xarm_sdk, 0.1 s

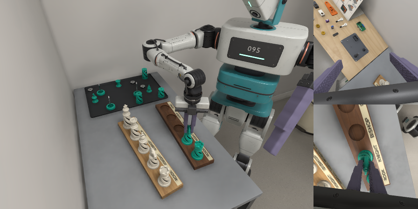R 441 -130 899, 0 1 -100, -45 89 1, 16. L 701 187 1221, 55 -14 -82, 38 -83 40, 128. Camera 1008 80 1506, -65 -44 -62, -55 84 -1
right.set_servo_cartesian([441.4, -130.4, 898.9, 179.6, 0.4, -153.0])
right.set_gripper_position(109)
left.set_servo_cartesian([700.6, 186.6, 1220.6, 154.0, -24.0, 35.6])
left.set_gripper_position(850)

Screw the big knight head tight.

right.set_servo_cartesian([440.2, -131.9, 893.9, 179.8, -0.1, -182.4])
right.set_gripper_position(0)
left.set_servo_cartesian([701.2, 186.2, 1220.2, 154.0, -23.9, 35.5])
